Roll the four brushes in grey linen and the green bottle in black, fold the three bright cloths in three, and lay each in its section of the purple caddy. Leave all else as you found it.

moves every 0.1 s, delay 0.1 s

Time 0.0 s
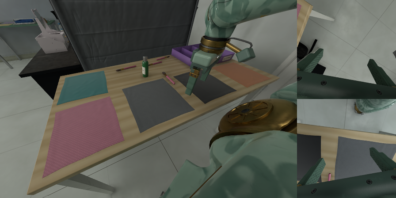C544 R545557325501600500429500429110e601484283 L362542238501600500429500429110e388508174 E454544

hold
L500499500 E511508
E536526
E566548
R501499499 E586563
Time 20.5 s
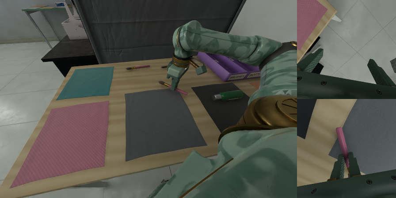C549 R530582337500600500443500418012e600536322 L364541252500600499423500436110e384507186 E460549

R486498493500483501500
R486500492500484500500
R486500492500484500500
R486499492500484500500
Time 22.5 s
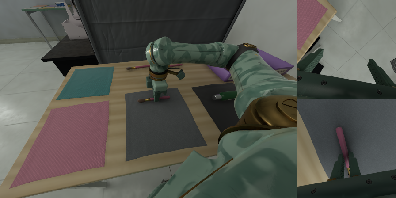C549 R509590327500600500516500401012e580541334 L364541252500600500423500436110e384507186 E460549

hold
hold
R500497499
R500485500
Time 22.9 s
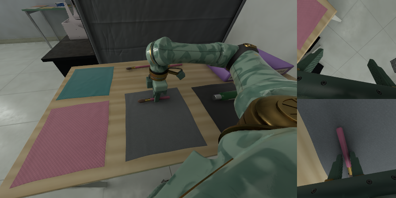C549 R509590327500600500516500401019e580541334 L364541252501600500423500436110e384507186 E460549

R500475501
R501481500
hold
hold
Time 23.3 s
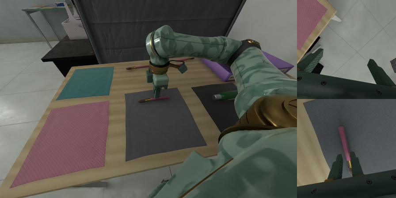C549 R509582328500600500516500401019e580538334 L364541252501600500423500436110e384507186 E460549

R500500500
R499499503500500500503
R493499519501499500500
R488499536502499501500
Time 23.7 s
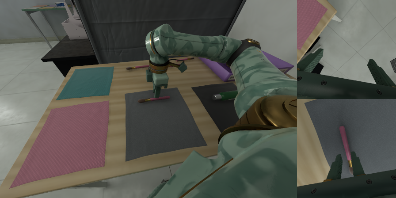C549 R508582329500600500517500401022e580538334 L364541252501600500423500436110e384507186 E460549

R485499544503499501500
R484498546503499501503
R484497545503499501500
R485498545503499501500
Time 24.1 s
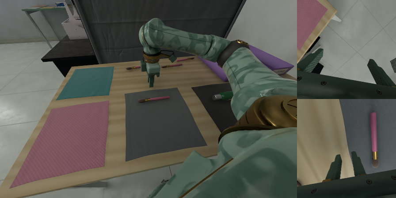C549 R502582348499600503518503402025e574540336 L364541252500600500423500436110e384507186 E460549

R484498546503499501500
R484498545504499501503
R484498545504499501500
R485498545504499501500
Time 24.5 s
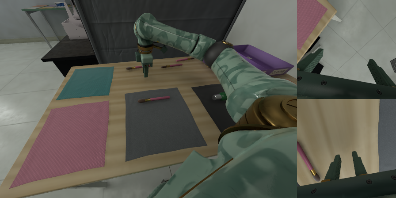C549 R495581368498600507520507402028e563541339 L364541252500600500423500436110e384507186 E460549

R485499545
R484499546504499501504
R484499546504499501500
R485499542504499501500
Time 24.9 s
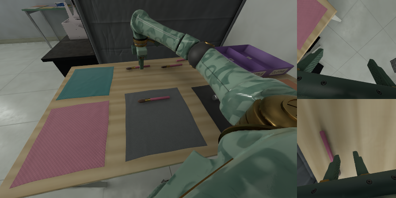C549 R488581391498599510522510403032e543541340 L364541252500600499423500436110e384507186 E460549

R491499525
R497499508
hold
hold
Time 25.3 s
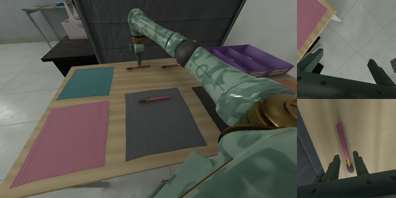C549 R486581397497599512522513403032e536540339 L364541252500600500423500436110e384507186 E460549

R500509503500500500497
R501518505499501500494
R500521505
R500519504500501499500
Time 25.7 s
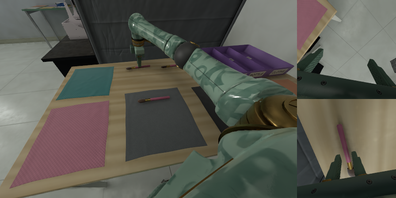C549 R486586399497599512522512403026e535541339 L364541252501600499423500436110e384507186 E460549

R500511502
R500504500500500500500
hold
hold
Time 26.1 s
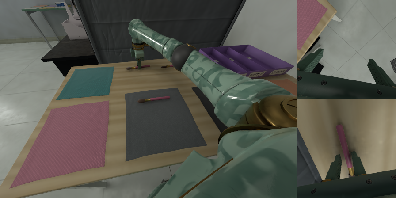C549 R486590400498599511521512403026e532543338 L364541252500600500423500436110e384507186 E460549

R501500500500500500474
hold
hold
hold
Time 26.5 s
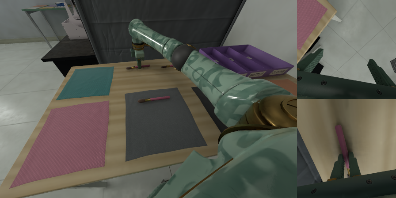C549 R486590400498599511521511403012e532543338 L364541252501600500423500436110e384507186 E460549

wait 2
R501484496
R502471492
R503475486
R506489480498501500500
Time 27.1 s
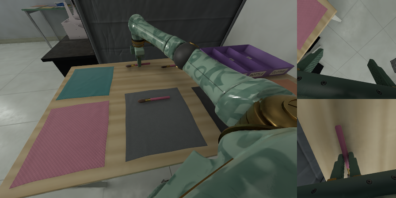C549 R486583398498599512521512403012e537541339 L364541252501600500423500436110e384507186 E460549

R508496474
R510496468
R512496461498500499500
R514497457497501499500
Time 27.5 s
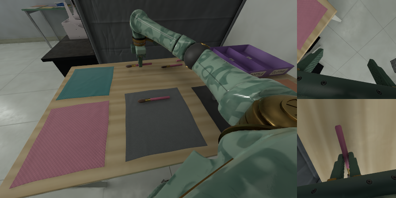C549 R489581387498599511520511403012e547543340 L364541252501600499423500436110e384507186 E460549

R515498454496501499500
R516498451
R517498450497500499500
R517498449
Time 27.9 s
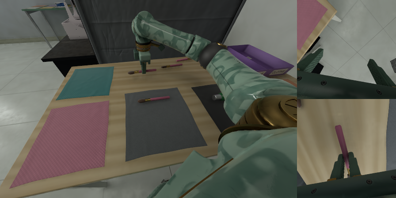C549 R496580365499600508519508402012e564542339 L364541252501600500423500436110e384507186 E460549

R517499449497501500500
R517499450497501499500
R516499454497501499500
R515499457497501499500
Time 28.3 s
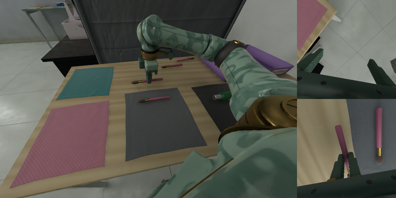C549 R502580344499600505518505402012e574539336 L364541252501600500423500436110e384507186 E460549

R514499461
R512500466497500499500
R510500472
R508500478498501500500
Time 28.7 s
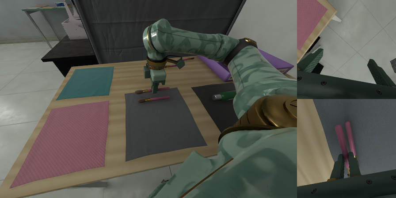C549 R507580330500600502517502402012e578538335 L364541252501600500423500436110e384507186 E460549

R506503484498501500500
R505508489
R503513493
R502514495
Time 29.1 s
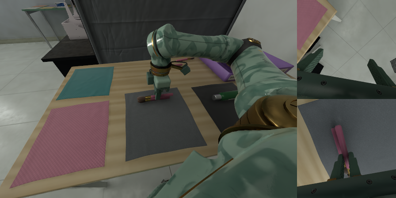C549 R510582323500600500516500401012e580538334 L364541252501600500423500436110e384507186 E460549

R501509497
R501503499
hold
hold
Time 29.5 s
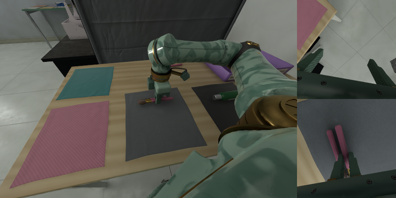C549 R510586321500600500516500401012e581540334 L364541252501600500423500436110e384507186 E460549

R500503500
R500506499
R500508499
R500507499
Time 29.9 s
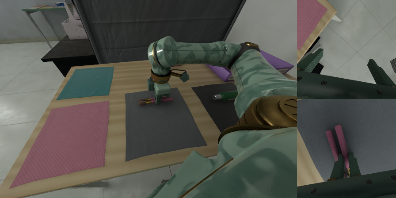C549 R510589321500600500517500401012e581541334 L364541252501600500423500436110e384507186 E460549

R500504500
hold
hold
hold
R501500499500500500510
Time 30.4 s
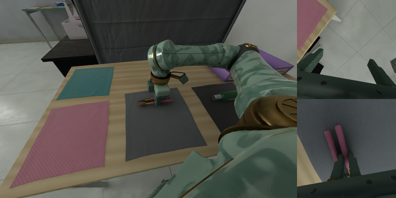C549 R510590321500600500517500401012e581541334 L364541252501600500423500436110e384507186 E460549

R501500499500500500505
hold
hold
R500492500
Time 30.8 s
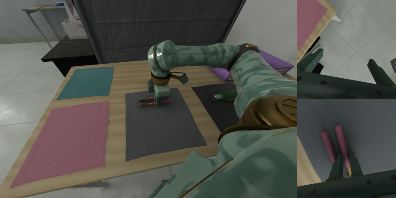C549 R510590321500600500517500401017e581541333 L364541252501600500423500436110e384507186 E460549

R500479500
R500477499
R501487499
hold
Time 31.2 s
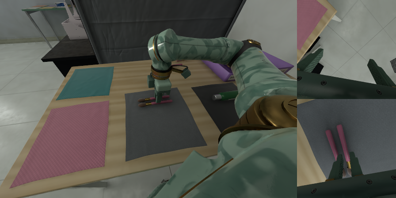C549 R510583321500600500517500401017e580538334 L364541252501600500423500436110e384507186 E460549

R500500500
hold
R504499510500500500503
R512498529501499500500
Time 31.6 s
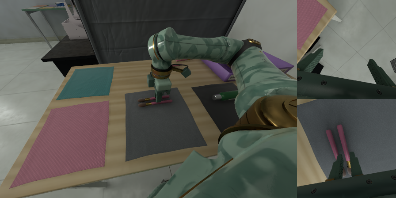C549 R511583323500600500517500401020e581538334 L364541252501600500423500436110e384507186 E460549

R517498543
R519498547501499500500
R519497546501499500503
R519497547502499500500
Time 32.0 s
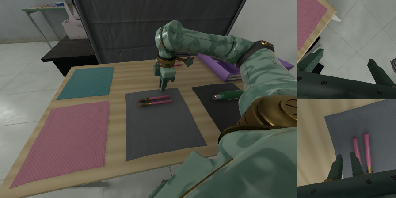C549 R517582340500600500518500402023e587538331 L364541252501600500423500436110e384507186 E460549

R518497547502499500500
R518498546
R518498546502499500503
R518497547
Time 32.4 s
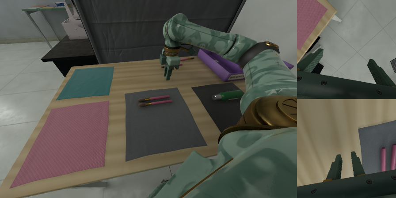C549 R526581360500600501519501402026e590538329 L364541252501600500423500436110e384507186 E460549

R518497547502499500500
R518498547
R518498547502499500504
R518498546
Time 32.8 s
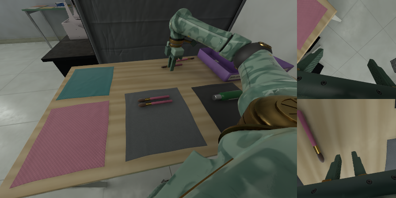C549 R534580380499600503521503402030e587539331 L364541252500600500423500436110e384507186 E460549

R517498547502499500500
R517498547502499500500
R513499535502499500500
R506499516
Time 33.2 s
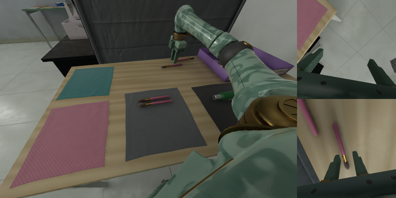C549 R541580400499600503522503403030e576540335 L364541252500600500423500436110e384507185 E460549

hold
hold
R500499500
R500507501500500500496
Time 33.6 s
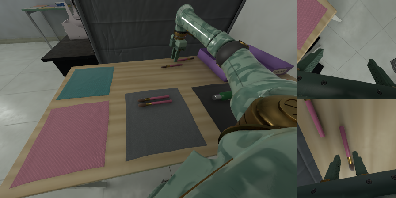C549 R542579402499600505523505403030e573540336 L364541252500600500423500436110e384507186 E460549

R501522501500501500500
R501528501
R501521500
R500511499
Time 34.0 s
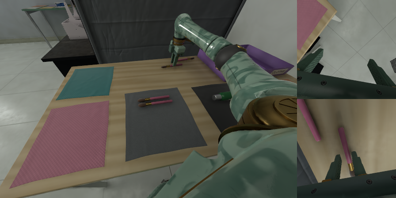C549 R543588403500600505522505403026e574543336 L364541252501600499423500436110e384507186 E460549

hold
hold
hold
R501499500500500500474
hold
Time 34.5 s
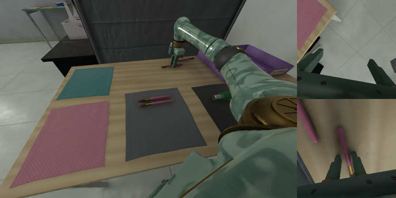C549 R542590403499600505522505403026e574544336 L364541252501600500423500436110e384507186 E460549

hold
hold
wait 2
R499483495e504490500
R498469491
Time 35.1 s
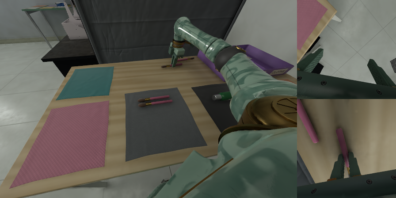C549 R542590403500600505522505403012e575543336 L364541252501600499423500436110e384507186 E460549

R497474485
R496489480499501500500
R493497474
R490498467
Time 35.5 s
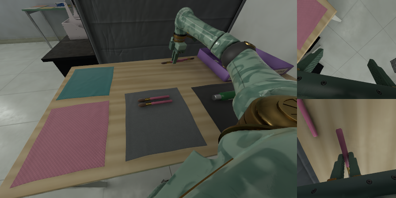C549 R541581396500600505521505402012e581540334 L364541252501600499423500436110e384507186 E460549

R488497461498500500500
R487497457
R485498454498501500500
R483499451
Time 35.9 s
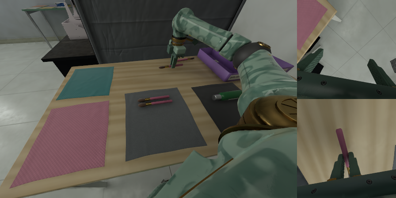C549 R536580381500600504521504402012e587539331 L364541252501600499423500436110e384507186 E460549

R482499448498501500500
R481498447
R482498447
R482499447498501500500
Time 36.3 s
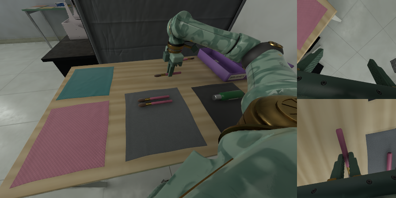C549 R527580357500600503519503402012e592538328 L364541252501600499423500436110e384507186 E460549

R482499449
R482499451
R483500454498500500500
R485500458498501500500
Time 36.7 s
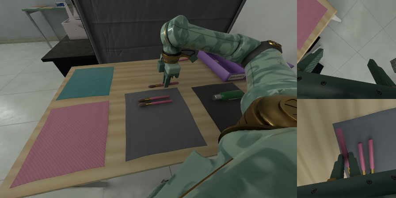C549 R519580336500600502518502402012e589537330 L364541252501600499423500436110e384507186 E460549

R487499463
R489499468
R491499475498501500500
R494500482
